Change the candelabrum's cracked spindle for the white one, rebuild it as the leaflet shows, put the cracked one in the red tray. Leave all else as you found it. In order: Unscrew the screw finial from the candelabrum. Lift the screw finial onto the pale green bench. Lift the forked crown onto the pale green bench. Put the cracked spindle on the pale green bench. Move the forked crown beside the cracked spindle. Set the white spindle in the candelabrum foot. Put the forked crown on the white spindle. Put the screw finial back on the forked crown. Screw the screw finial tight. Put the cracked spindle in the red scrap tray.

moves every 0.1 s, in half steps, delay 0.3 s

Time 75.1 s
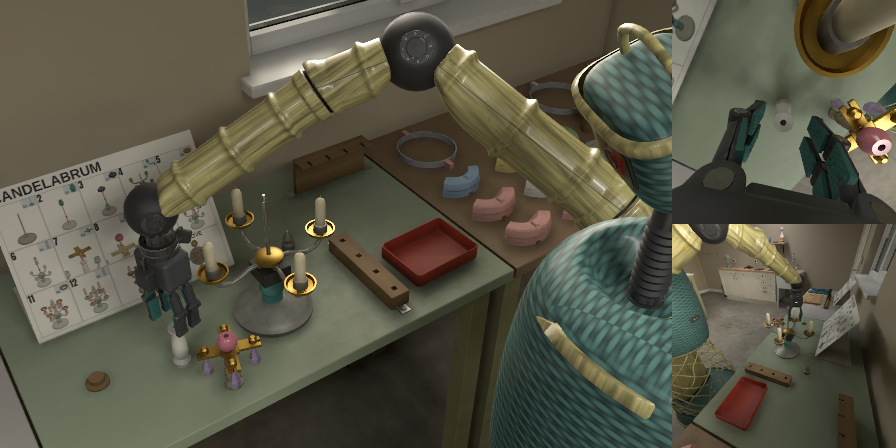C537 R423732489500600500579500439057e528619510

R498556500e483530504
R500550500e486526503
R500534498e492516501
R500520498
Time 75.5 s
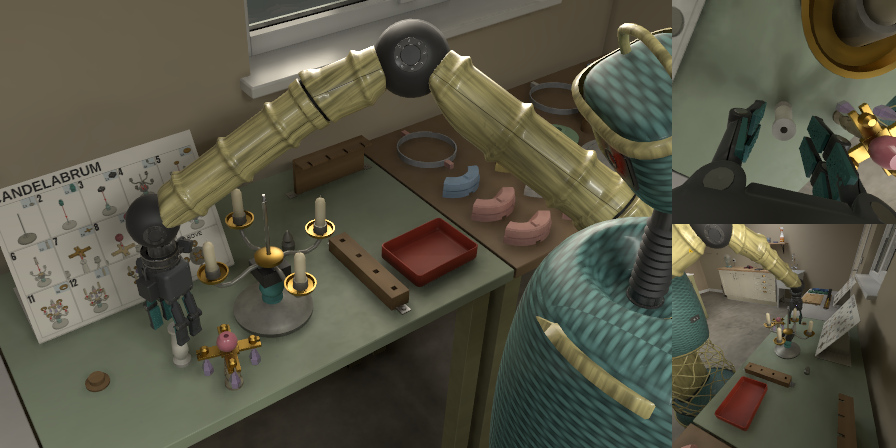C537 R423740489500600500579500438057e525623511

R500512500
hold
hold
R500500500500500500466
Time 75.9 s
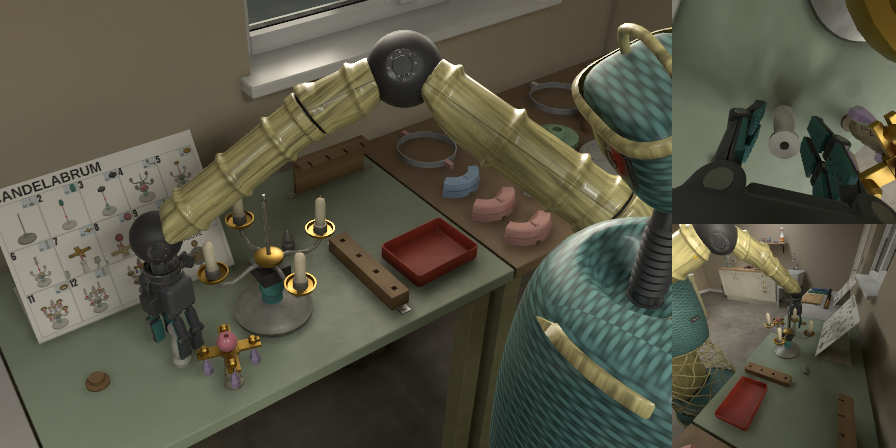C537 R423746489500600500579500438057e524626511

R500500500
hold
hold
hold
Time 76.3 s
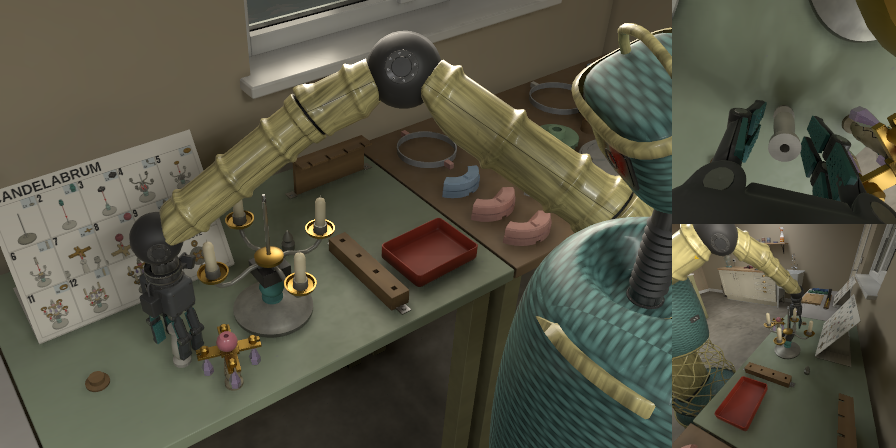C537 R423746489500600500579500438052e524626511

hold
R500480500500500500496
R500458500
R500432500500494500500e522468504
R502414498500484500500e527466509
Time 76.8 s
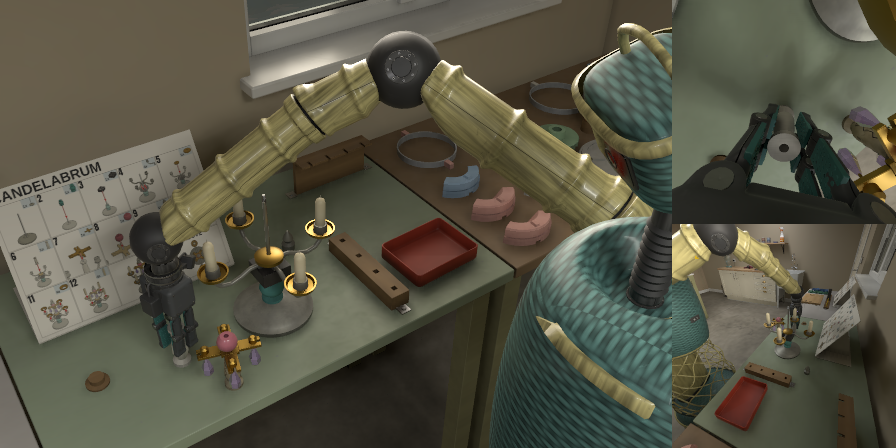C537 R423746489500600500579500438025e524626511

R502392502500470500500e535460513
R506376505500458500500e540458518
R509368507500448500500e542460524
R513368511500442498500e544466526
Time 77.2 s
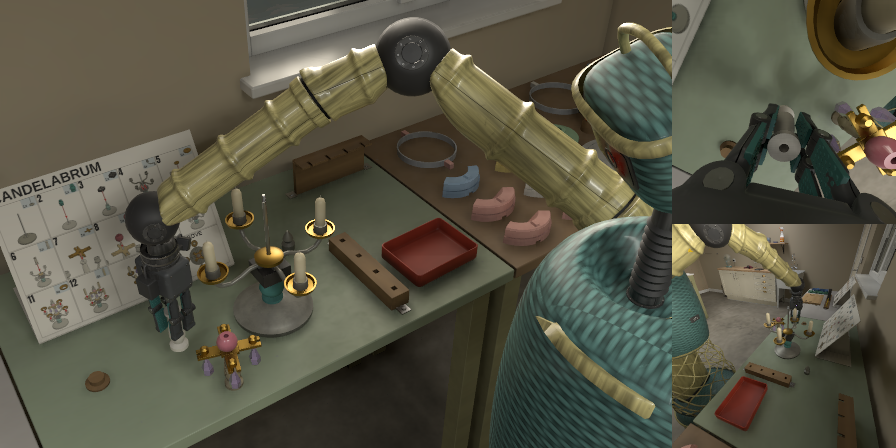C537 R423730489500600500584500445025e530618512

R519372516498442498500e543470528
R524374520498440498500e547472531
R535376530500440500500e553472535
R546384539500440500500e560472540
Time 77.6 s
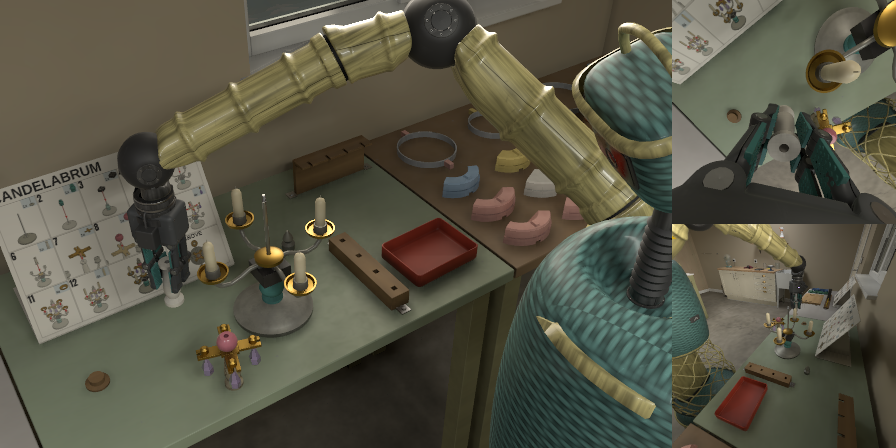C537 R425705490499600501597501476025e537611516

R561400552500440498500e569476551
R572418563498444498500e577482560
R585452573498456498500e586490569
R593480577500468498500e591496571
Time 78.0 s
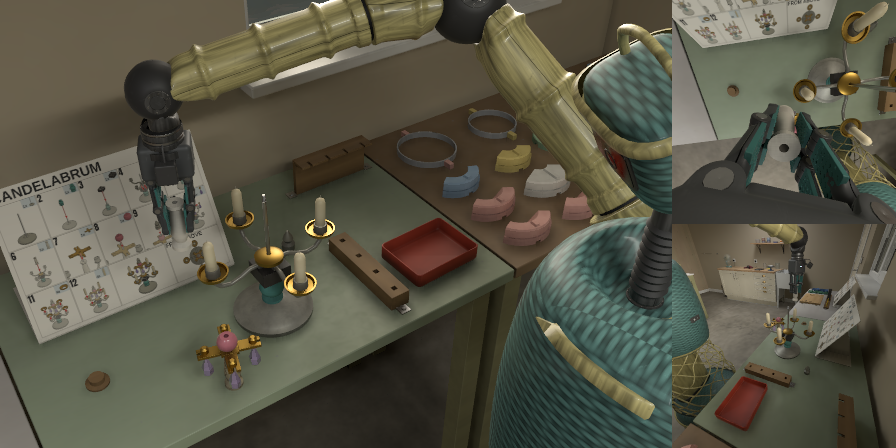C537 R434676498499600500596501526025e553603526

R587508575500482498500e586502565
R572522561e571506551
R552528545e551508535
R535524530e534506523
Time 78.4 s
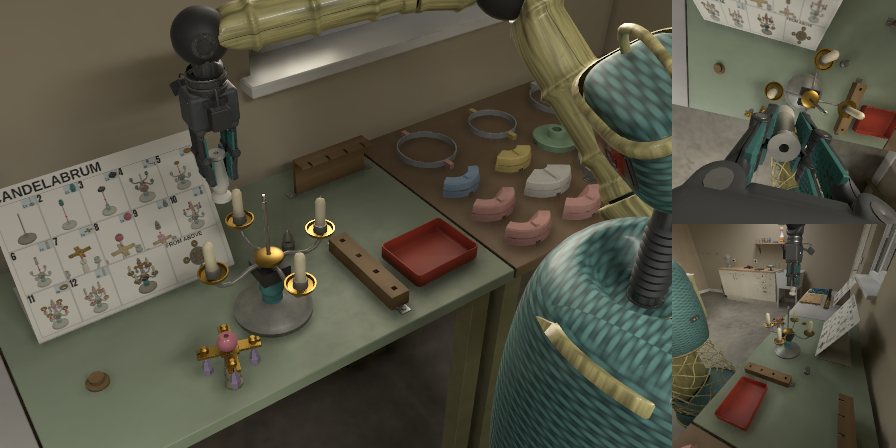C537 R450667512499600500585501552025e568602538

R521518514
R509512507
R502508502
R500504500
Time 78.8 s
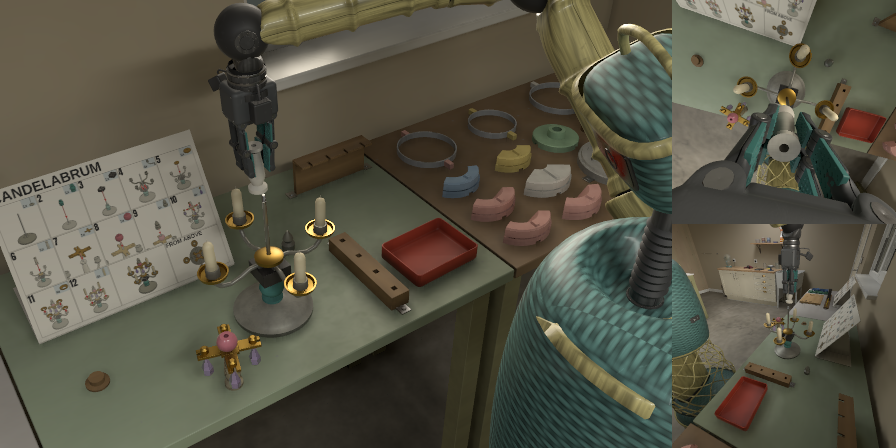C537 R463672522500600500584500555025e580603546

hold
hold
hold
R500502500
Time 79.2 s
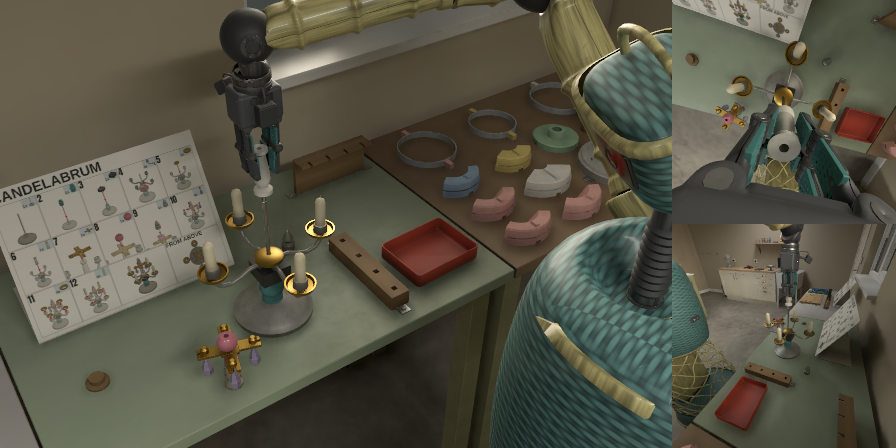C537 R464674523500600500584500554025e581603547

R500506500
R500510498
R500510498
R500510500
R500510500
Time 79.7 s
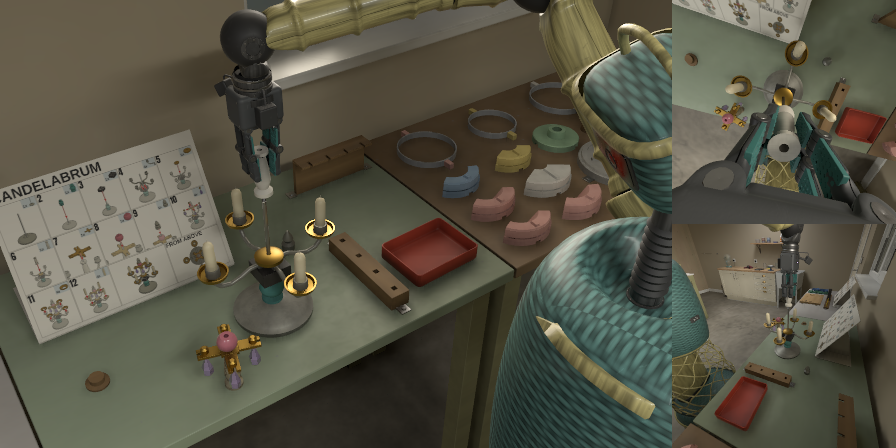C537 R464675523500600500584500554025e581604547

R500510500
R500510498
R500510498
R500510498
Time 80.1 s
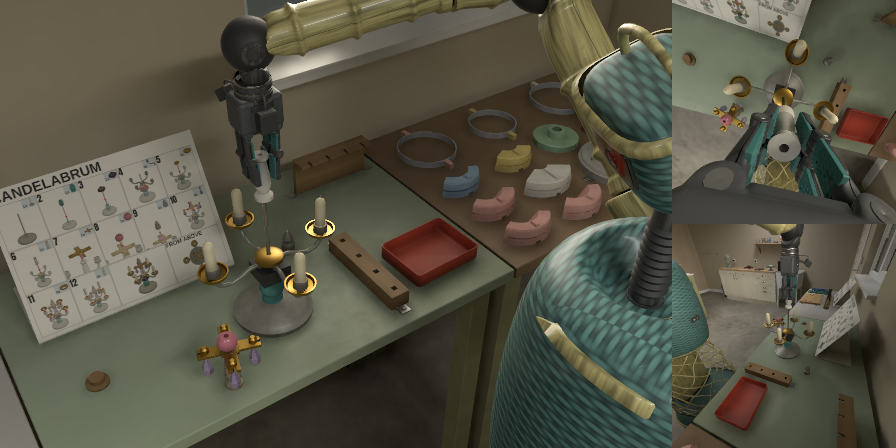C537 R464677523500600500584500554025e581604547

R500506500
R500502500
hold
hold
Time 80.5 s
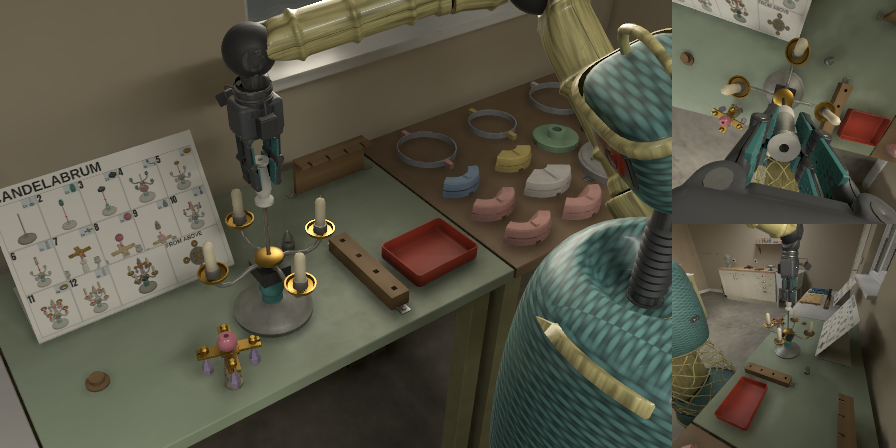C537 R464680523500600500584500554025e580604548

R500516498e497510508
R500534498e495516512
R500552500e493520513
R500564500e489522513
R500570500e487522513
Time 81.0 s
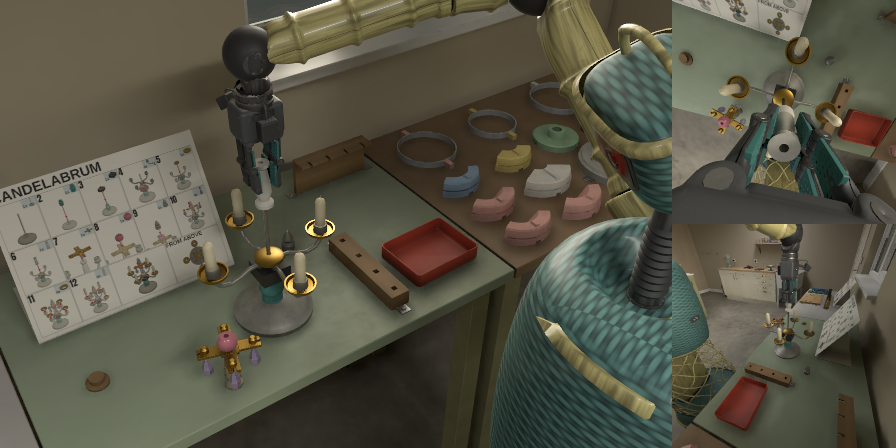C537 R464682523500600500584500554025e580605548

R500570498e487522513
R500566498e487522511
R500560498e489522509
R500546500
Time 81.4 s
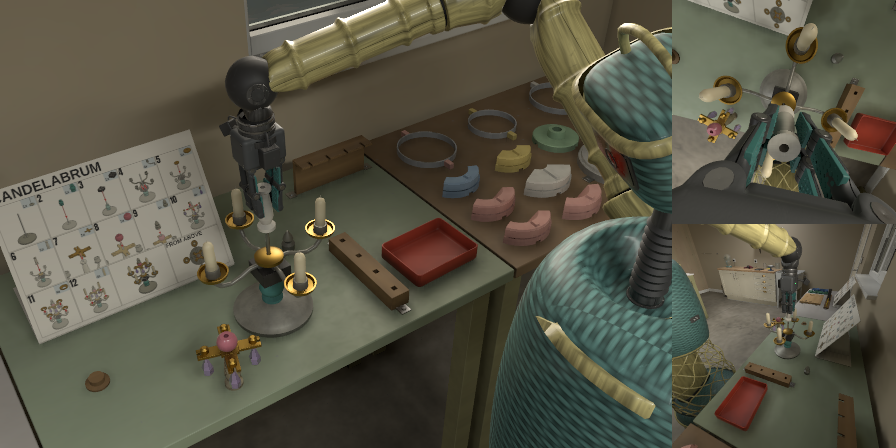C537 R464696523500600500584500554025e578610551

R502530500
R502518500
R500510498
R500504500
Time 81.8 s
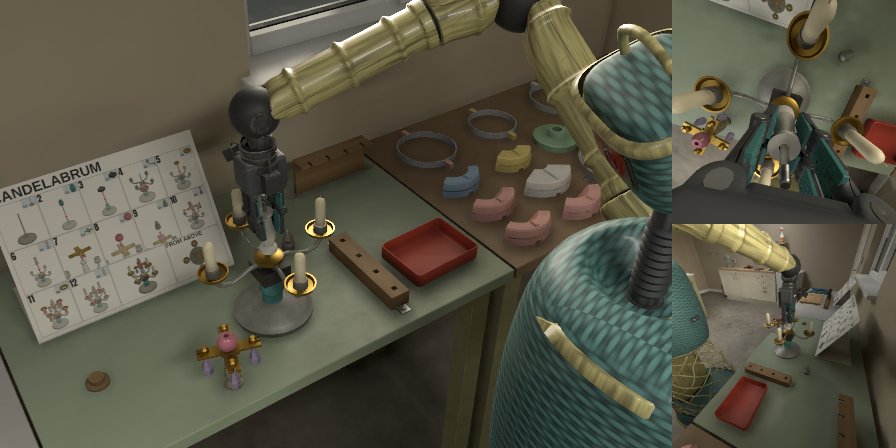C537 R464708523500600500584500554025e575614553

hold
hold
R500500500500500500531
hold
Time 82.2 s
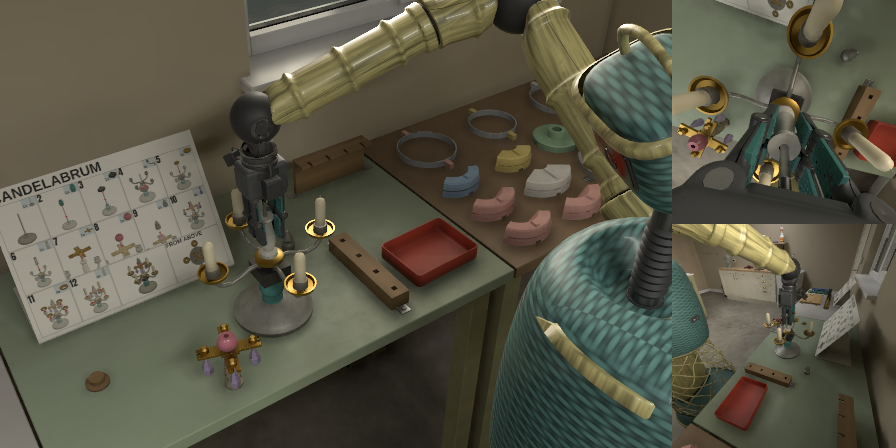C537 R464710523500600500584500554025e574615553

hold
R500500498
hold
hold
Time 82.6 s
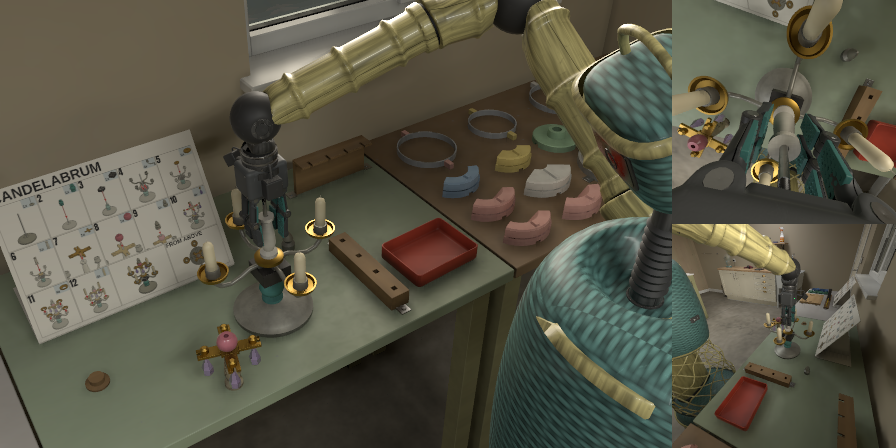C537 R464710523500600500584500554051e574615553

R500490500
R500472500
R500446500e513484495
R500418500e519476492
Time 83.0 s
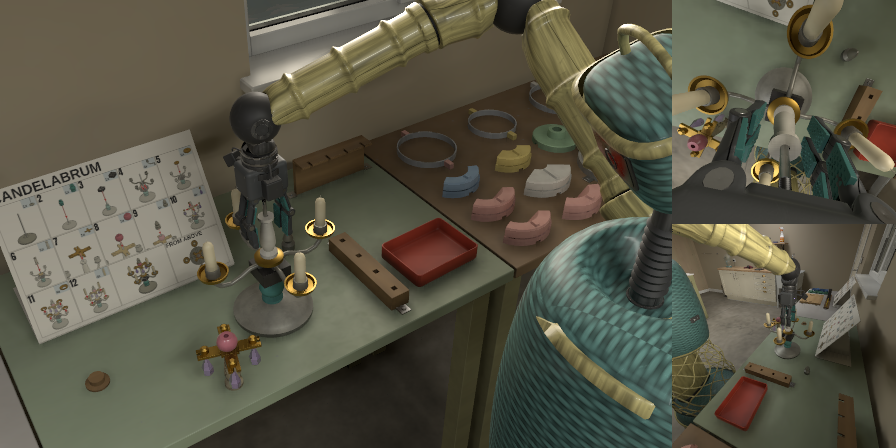C537 R464710523500600500584500554056e574615553

R500404498500502500506e520466484
R498402496500508500500e516462477
R494416483500522500521e507462471
R489440469500538500500e494462461
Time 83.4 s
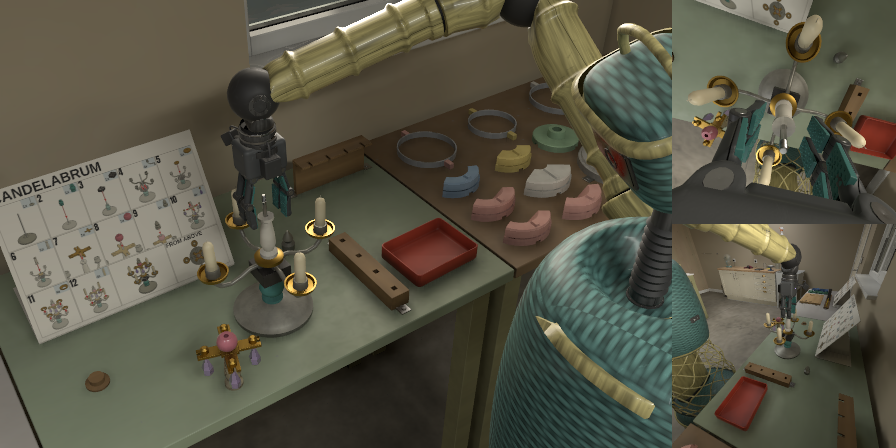C537 R464696523500600500584500554056e577611552

R483470446500550498518e479460452
R475500423502558500500e464462440
R469530405502562500507e450468433
R468554396500562500500e441474428
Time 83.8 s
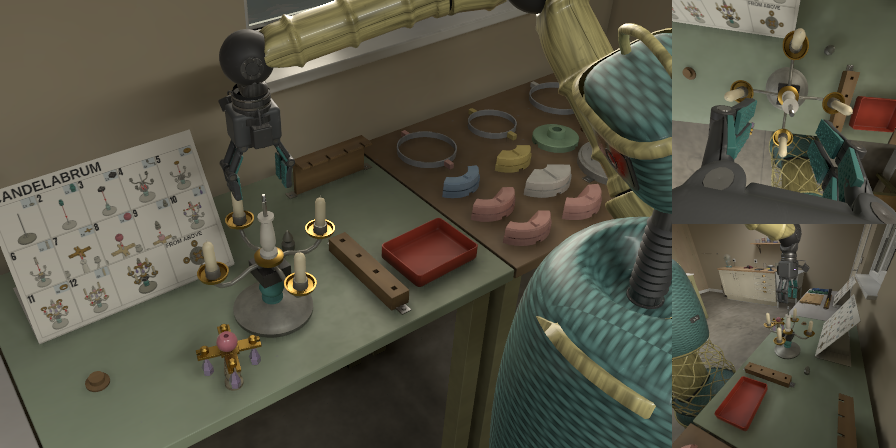C537 R462680518500600500593500536081e579603546

R470570401500562500500e435480425
R471582407500562500500e435488425
R474590413500556502500e435498429
R478598421500542502500e434510439
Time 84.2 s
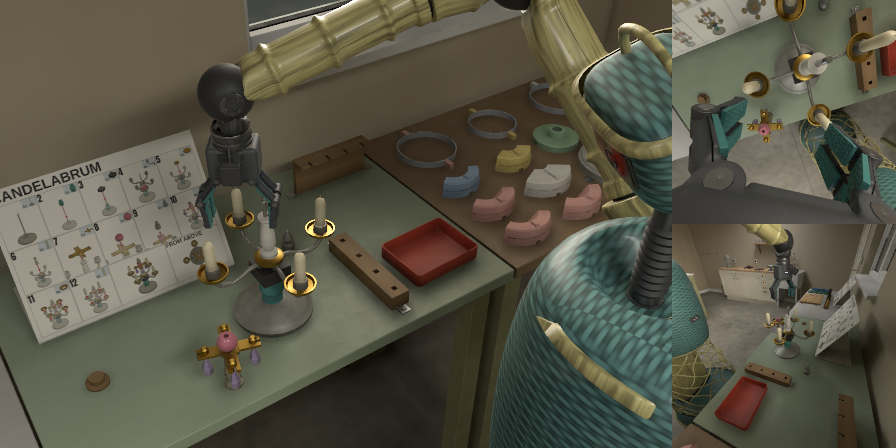C537 R456688498500600500600500490096e568596531

R482600436500526502500e438520454
R486594454e445528470
R491576473
R497556488
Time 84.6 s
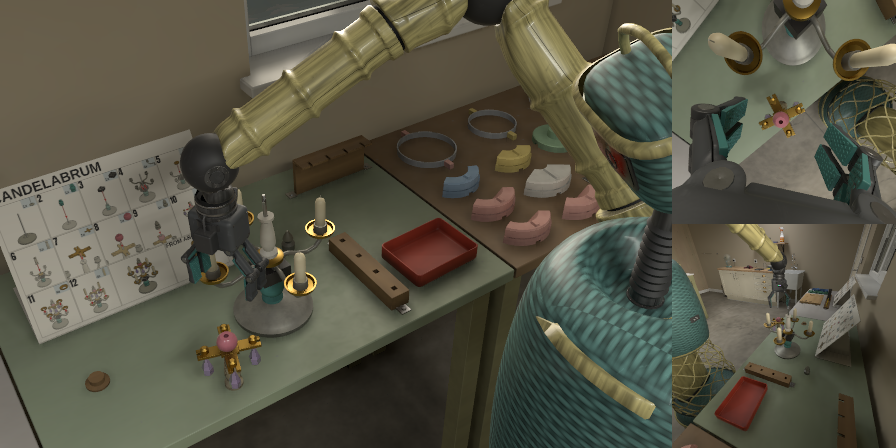C537 R450711479500600501589500454096e550596513

R501536494
R500520496
R500512500
hold
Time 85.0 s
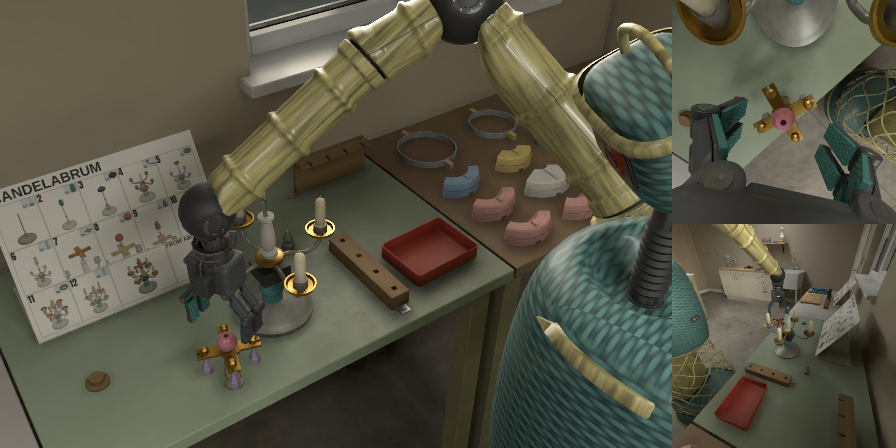C537 R449724475500600501588500453096e543601510

R500504500
hold
hold
hold
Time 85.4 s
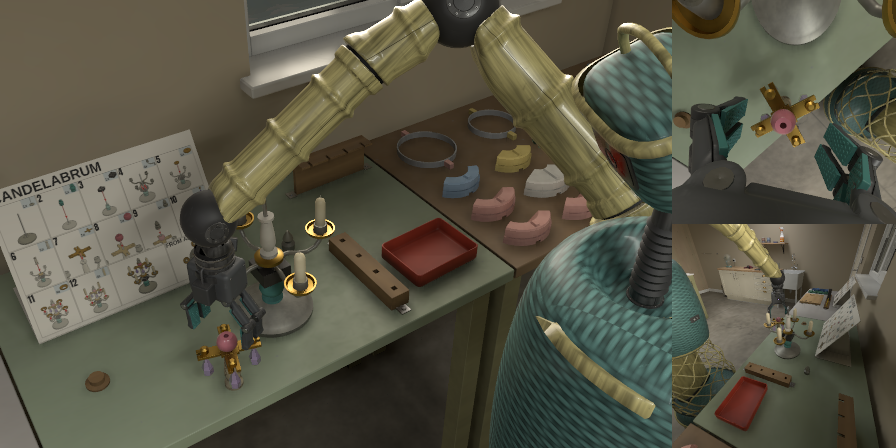C537 R449725475500600500588501453096e543601510

R502512500500502500500e495510508
R502528500e487516505
R500544500
R498548498
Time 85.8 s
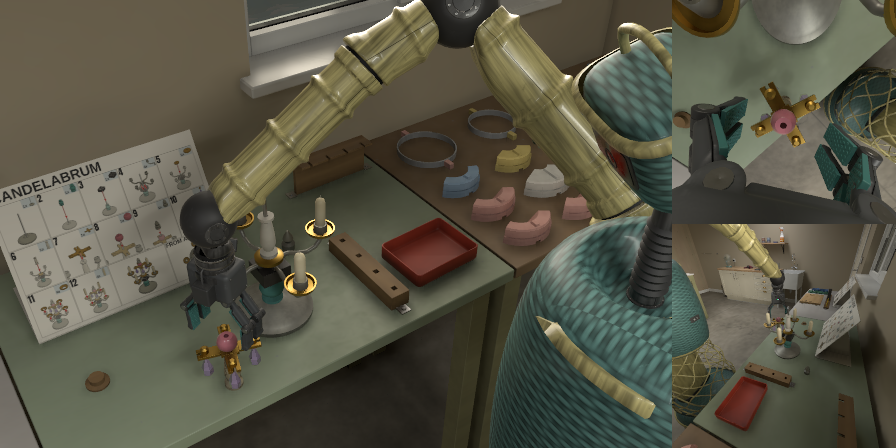C537 R449726474500600500588501453096e542602511

R500540498
R500528498
R502516500
R502510500
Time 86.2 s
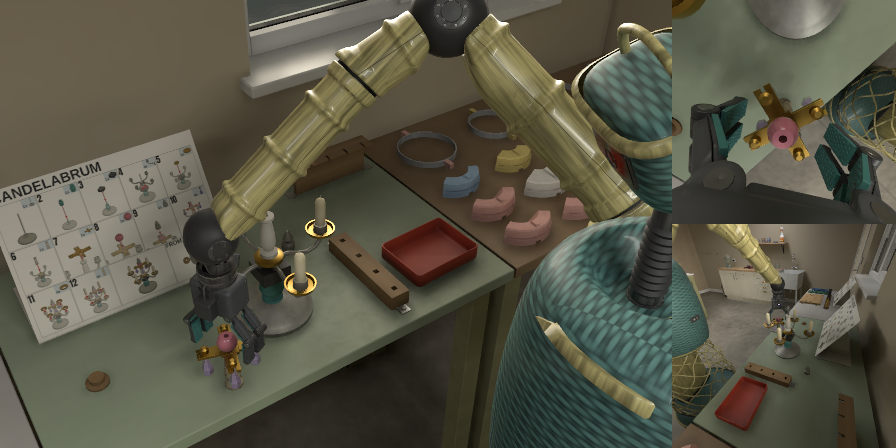C537 R449735474500600500588500453096e539605510

R500504500
hold
R500498500498500500482
hold
